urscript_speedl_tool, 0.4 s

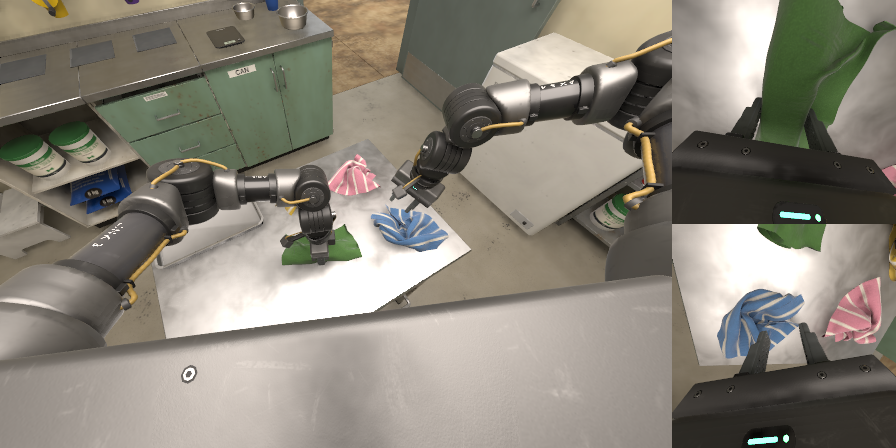R 181 537 376, -15 98 12, -77 -19 61, 42. L -48 679 288, 0 100 0, -10 0 99, 56. Base. Head -7 60. Camera 1534, 0 87 50, 100 0 0

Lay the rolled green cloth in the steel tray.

speedl(in_tool([0.006, 0.005, 0.000, 0.00, 0.00, 0.00]), a=5) # right
rq_move(158) # right
speedl(in_tool([0.006, -0.017, -0.001, 0.00, 0.00, 0.00]), a=5) # left
rq_move(131) # left
set_base([0.012, 0.000, -0.014])
set_head([0.00, 0.00])
